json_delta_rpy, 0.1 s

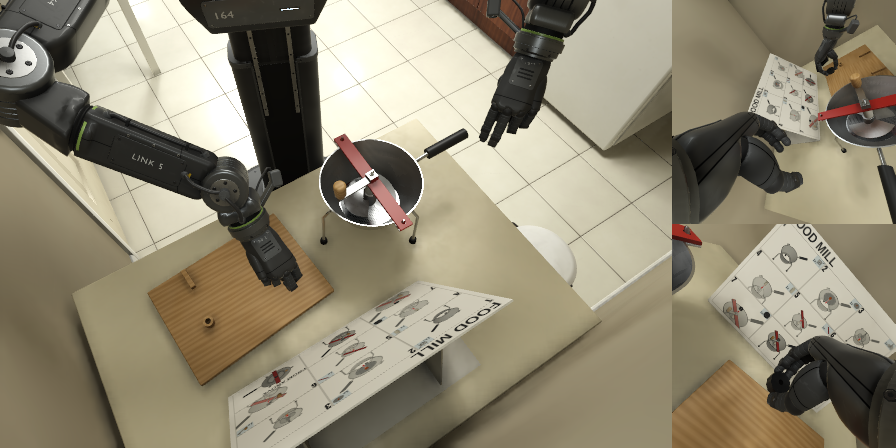R 544 -10 129, 1 0 -100, 86 51 1, 22, tips 12 20 105, 20 55 106, 5 55 105, -8 35 50, -18 34 45. L 416 348 305, 0 0 -100, -85 53 0, 36, tips 12 -15 105, 20 -64 105, 5 -64 106, -8 -34 56, -18 -33 50. Base. Camera 849 50 857, -47 5 -88, 13 99 -1

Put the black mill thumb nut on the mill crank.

{"right": {"position": {"x": -11.1, "y": 12.8, "z": 13.9}, "rotation": {"roll": 0.0, "pitch": 0.1, "yaw": 0.4}, "grip": 0.09, "ring": {"ring_x": 0.0, "ring_y": 0.9, "ring_z": -0.5}, "little": {"little_x": -0.2, "little_y": 1.2, "little_z": -1.2}}}
